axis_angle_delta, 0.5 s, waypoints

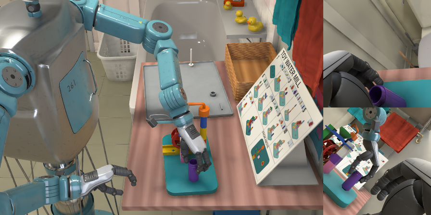R 310 -205 98, 60 30 -74, 66 34 67, 36, tips 15 21 125, 21 72 125, 5 73 126. L 494 -77 86, -1 1 -100, -78 62 1, 40, tips 15 -19 125, 21 -75 126, 4 -74 126. Base. Camera 578 -925 930, -16 79 -59, 98 18 -4

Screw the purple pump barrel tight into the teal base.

right position: 0.0 0.0 0.0; gripper: 3.6; thumb: 0.0 0.0 0.0; index: 0.0 0.1 0.0; middle: 0.0 0.0 0.0
left position: 0.4 -0.1 0.1; rotation: 0.00 -0.01 1.00 57.2; gripper: 4.0; thumb: 0.1 0.0 0.0; index: 0.0 0.0 0.0; middle: 0.0 0.0 0.0
base: 0.0 0.0 0.0
